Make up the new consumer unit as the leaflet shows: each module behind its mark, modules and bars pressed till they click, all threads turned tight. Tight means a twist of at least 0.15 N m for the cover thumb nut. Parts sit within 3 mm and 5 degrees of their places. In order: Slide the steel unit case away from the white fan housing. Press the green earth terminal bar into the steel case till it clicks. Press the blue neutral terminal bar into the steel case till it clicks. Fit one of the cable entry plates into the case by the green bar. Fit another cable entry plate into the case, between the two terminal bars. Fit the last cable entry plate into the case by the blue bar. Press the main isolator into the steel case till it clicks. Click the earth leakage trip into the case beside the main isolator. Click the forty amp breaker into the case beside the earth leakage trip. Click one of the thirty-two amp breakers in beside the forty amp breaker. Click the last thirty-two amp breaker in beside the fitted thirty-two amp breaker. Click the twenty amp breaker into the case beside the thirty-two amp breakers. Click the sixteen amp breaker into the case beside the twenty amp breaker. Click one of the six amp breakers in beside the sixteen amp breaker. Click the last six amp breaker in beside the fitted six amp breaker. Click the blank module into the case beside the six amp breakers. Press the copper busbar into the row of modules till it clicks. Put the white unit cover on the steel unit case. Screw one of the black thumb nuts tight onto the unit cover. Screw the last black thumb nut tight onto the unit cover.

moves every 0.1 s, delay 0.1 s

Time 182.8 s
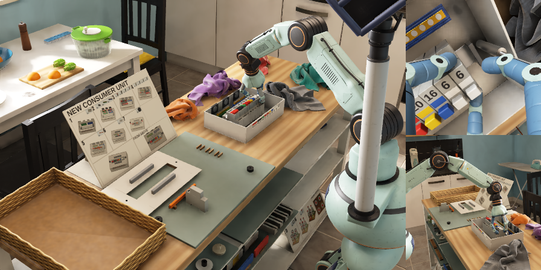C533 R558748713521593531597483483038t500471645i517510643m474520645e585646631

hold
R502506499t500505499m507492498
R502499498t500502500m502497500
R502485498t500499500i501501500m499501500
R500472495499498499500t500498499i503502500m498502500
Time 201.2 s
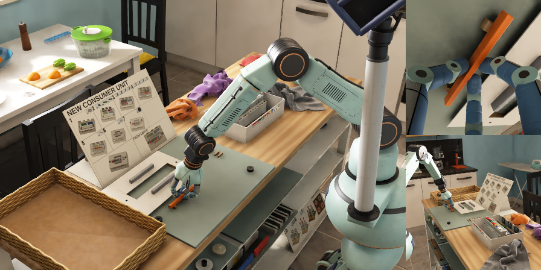C533 R481758563476596517423470556011t500484647i511507647m490507648e558639562

Ri494496500m506495499
Ri494496499
R501495500i494496499
R501488500t500504499i495496496m506495496
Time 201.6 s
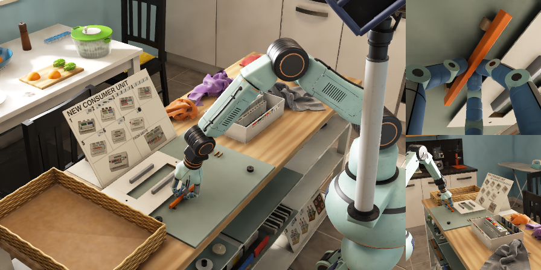C533 R481758563476596518423470556007t500483647i508506648m493506649e558638563

R501477501t500507497i491494493m511492493
R504468506t500510495i489492491m514491490
R512470522
R520477537t500509496
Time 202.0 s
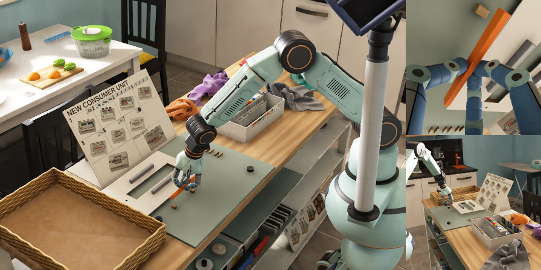C533 R484746567476595517423470556005t500484646i507505647m495505647e565630565

R526487548
R528495552m512491492
R530498553
R530498553500501500500
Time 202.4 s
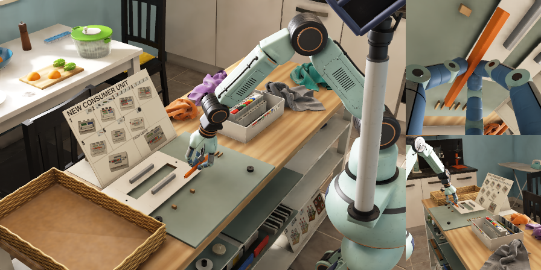C533 R497743589476596517423470556005t500484646i507505647m495505647e574623576

R529497553
R530497554501501499500
R530498554501501499500
R530498553
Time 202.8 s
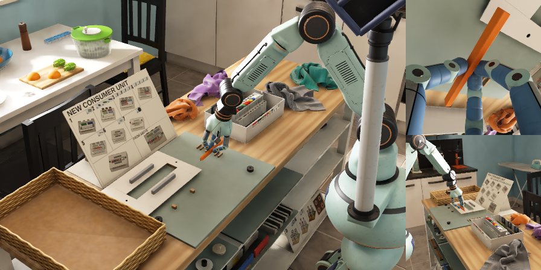C533 R510742612476596517423471557005t500484646i507505647m495505647e582619585

R530497554
R530498553500501500500
R529498553
R529497554501501499500
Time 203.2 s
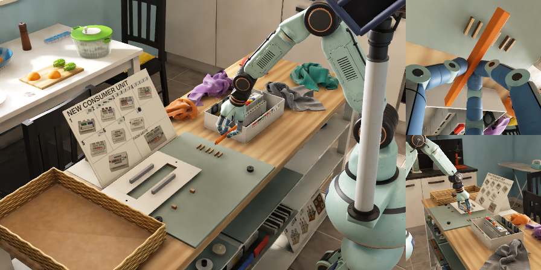C533 R522741633476596517424471558005t500484646i507505647m495505647e588617592

R530497553
R530498552
R530498553
R529498554501501500500
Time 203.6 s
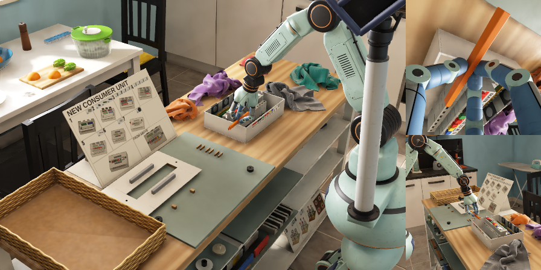C533 R537739659477596517424471558005t500484646i507505647m495505647e594618604

R529498553
R530498552
R527499548
R524499544
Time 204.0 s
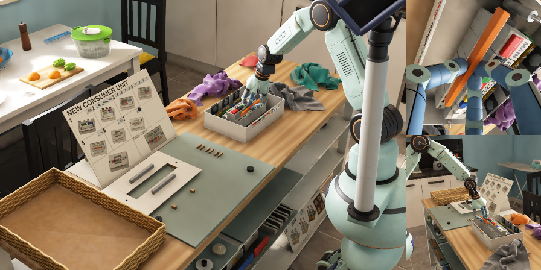C533 R549739680476596518425470559005t500484646i507505647m495505647e597621612

R517499531500501499500
R511499519
R505499508
R501499502501500500500
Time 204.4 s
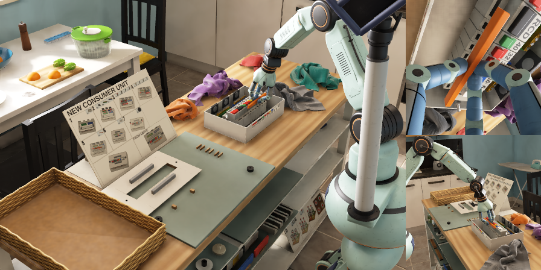C533 R556738692477596518425471559005t500484646i507505647m495505647e600625619

R500500500
hold
hold
R499502500502501503500
R500505500503502506500
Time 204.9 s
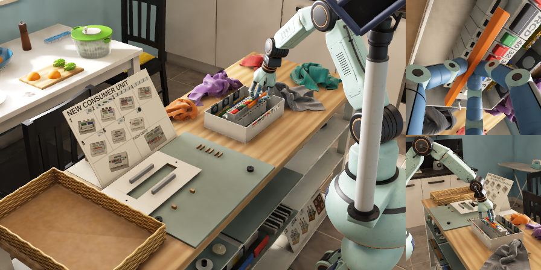C533 R556738692477595519425470559005t500484646i507505647m495505647e600624619

R501508500503501506500
R501511500503501505500
R500513501502501503500
R499512501
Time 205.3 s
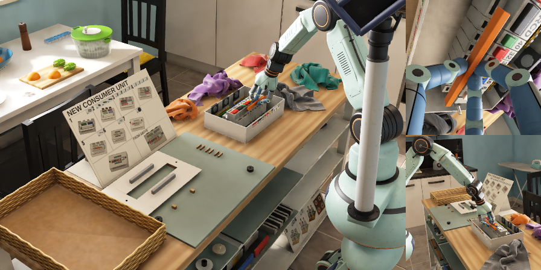C533 R556742692469592524429461559005t500484646i507505647m495505647e601625620

R499510501
R499508501
R499506501
R499506500
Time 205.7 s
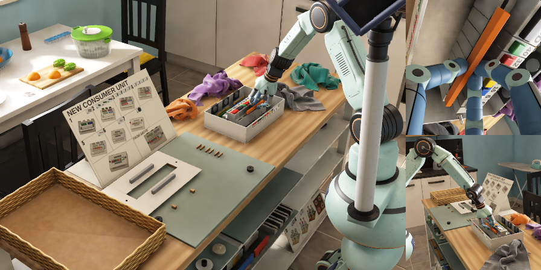C533 R555747693469592524429461559005t500484646i507505647m495505647e600627622

R500504500
R500502500
hold
hold
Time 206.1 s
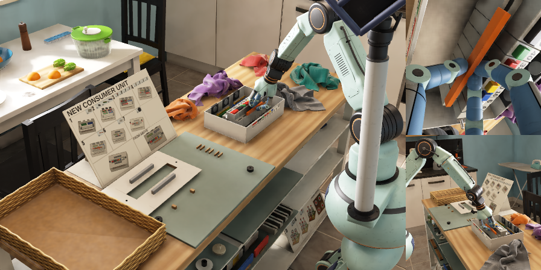C533 R555748693469592524429461559004t500485646i507505647m495505647e599628623

hold
R501501499t500508497i491494494m510492493
R501500499t500504499i497497497m502497496
R501496499t500499500i505502499m493501498
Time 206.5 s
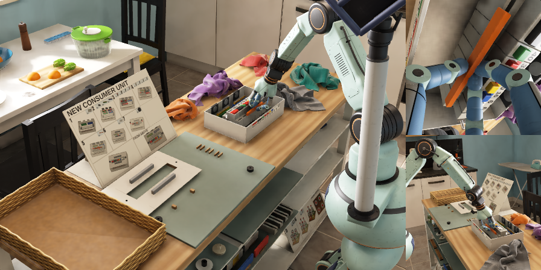C533 R555748692469592524429461559005t500485646i507506647m495506647e599628623

R501493499500500499500t500498501i508503500m491503499
R503493497498499496500i508502500m491502500
R505496495496498492500t500499500m493502501
R504501496497498494500m497501501
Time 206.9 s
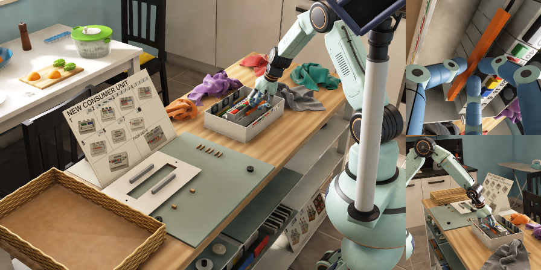C533 R557746691475595520426467559018t500483647i515508646m485509646e599626621

R502505499i500500501
R501508499499500499500m500499500
R501511499
R501514499
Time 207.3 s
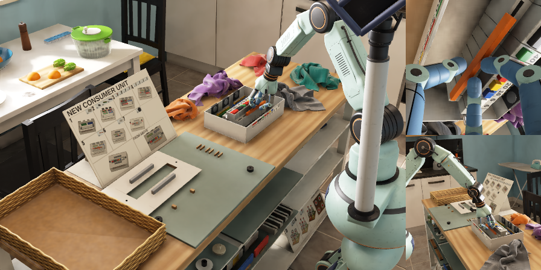C533 R557746690476595520425469559020t500482646i515510646m485510646e599627622

R501516499
R501517499m500497501
R500518500i500496501m501496501
Rm501494501
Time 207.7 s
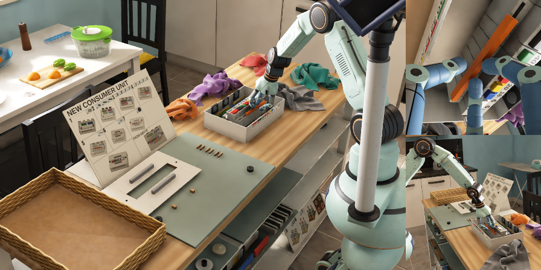C533 R557746690475595520425468558021t500482646i515512646m485512646e599627622

Ri500495501
Ri499494501m500493501
Ri499494502
R500517499t500497500i502496502m497495501
R500513499i503496502m496495501
R500507499
R500493500i505496501m495494500
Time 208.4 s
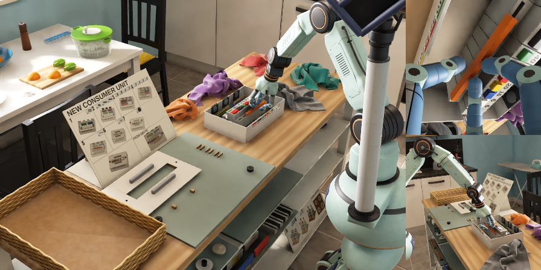C533 R557746690475595520425468559022t500480646i515511646m485511647e599627621

R497480497498499499500t500495500i510498501m490497500
R483478483498497499500t500483500i517509500m483509500
R469488467496495499500t500472500i523517499m477518500
R461495459495494499500t500466500i529521499m472522500
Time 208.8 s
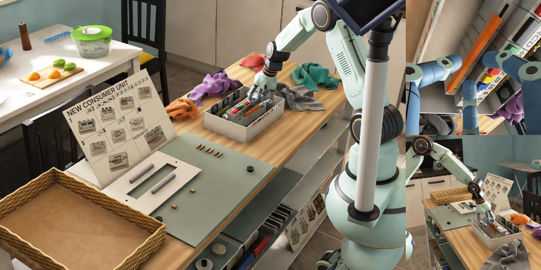C533 R554740687476596517424471558037t500473647i524510647m475509647e600624617

R460499458495493500500t500464500i532521499m469521499
R460500457495493500500t500474500i526516499m474516499
R459500458495493500500t500485499
R458500457494493501500t500493499
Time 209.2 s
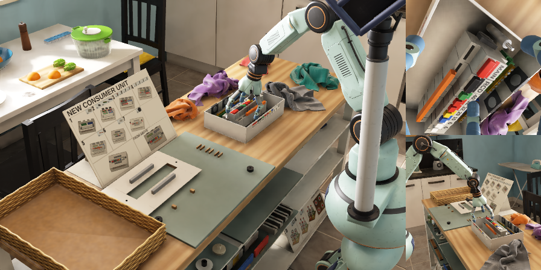C533 R537739669476597509418475552123t500430647i560535647m440534647e593623611

R459501458494493501500
R459501457494493501500
R459501457494493501500
R459500457495493502500
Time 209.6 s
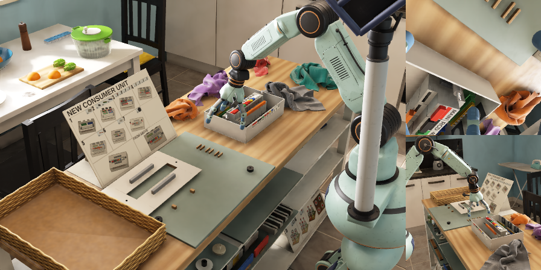C533 R516739647475597497413479544138t500423646i566538647m433538647e583625605

R459500456495493502500
R459500457495493502500
R459500458494493502500
R459501457494493502500
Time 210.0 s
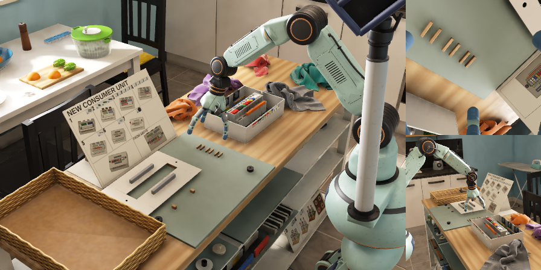C533 R497738628474596487409480536138t500423646i566538646m433538647e574630600

R459501457495493502500
R459500458495493503500
R459500457494493503500
R460501458495493503500
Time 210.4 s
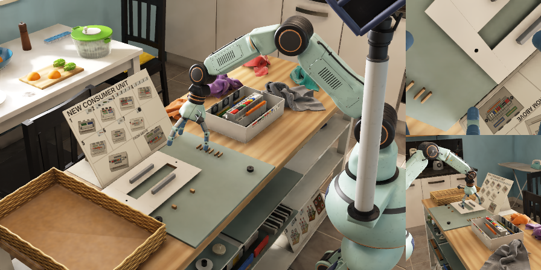C533 R479738608474594477406480527138t500423646i566538646m433538647e564638595

R459501458495494503500
R460502459495494503500
R461503460495494504500
R466508465495495503500
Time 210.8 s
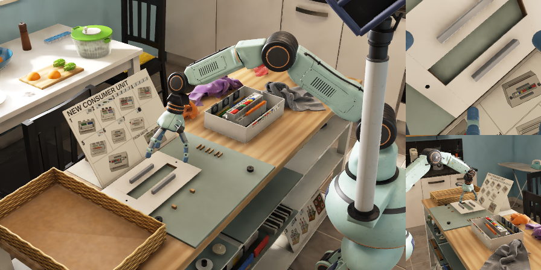C533 R461739590473591468404479519138t500423646i566538646m433538647e553650589

R474513473496496503500
R484514484
R494511495499499501500
R499506500
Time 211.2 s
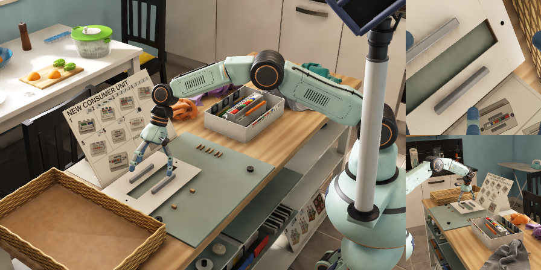C533 R451743580473589463404477515138t500423646i566538646m433538647e548658586

R500502501
hold
hold
R500503500
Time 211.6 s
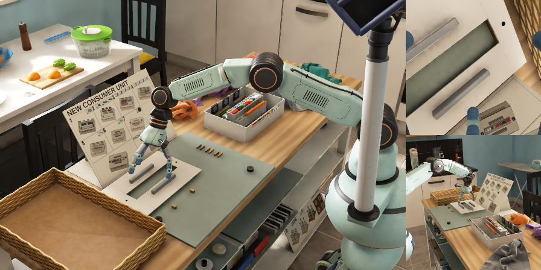C533 R451745579473588462404477515138t500423646i566538646m433538647e548660587

R500507501
R500514501
R500519501500500501500t500507500i495497500m505497500
R500517500t500513500i489494500m510494500
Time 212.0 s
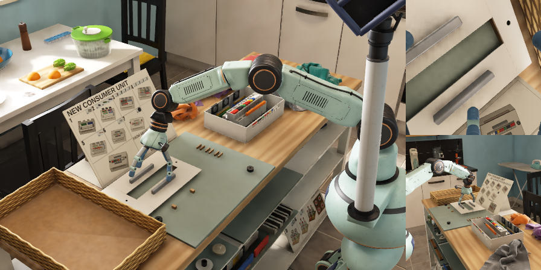C533 R451751580472588462404476515134t500425647i565537647m435537647e547662587

R500511500t500512500i490494500m510495500
R500507500t500500501i490494500m499501500
Rt500500502i498499501m504496502
R499502500t500505503i494497502m510491503
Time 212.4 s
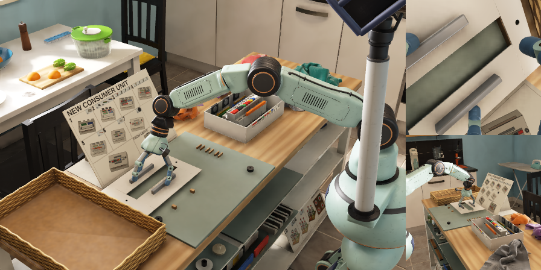C533 R451754580472588462404476515121t500428647i553531647m438537646e546664587

Rt500512502i490494501m517488502
R500499500i489494501
R500495499t500515501i490494500m517487501
R500488500m516485501
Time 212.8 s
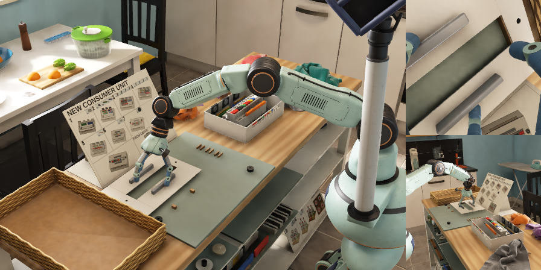C533 R451753580472588462404476515110t500429647i543525648m442537647e546664587

R500475501m515484501
R502464502
R506456508m514483501
R513456516
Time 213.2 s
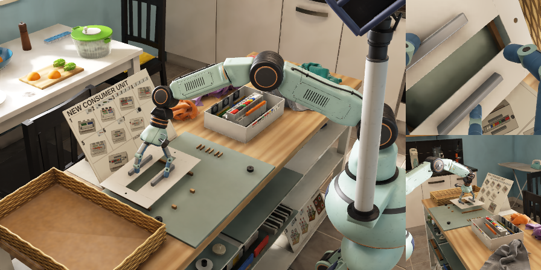C533 R452740581472588462404476515107t500429647i540523648m442538647e550656587

R523466529m513482501
R531479539
R537490545500501500500
R539497548
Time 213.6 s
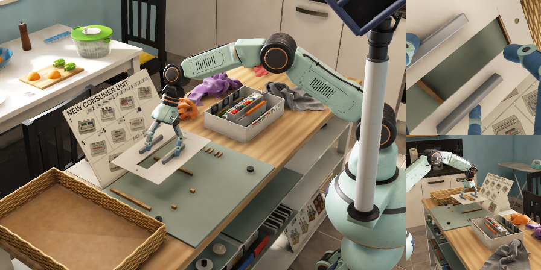C533 R464730597471588462405475516108t500429647i540523648m441537647e560643594

R539499548500500499500t501514501m514481501
R539499549500500499500
R538499548
R539499548500500499500
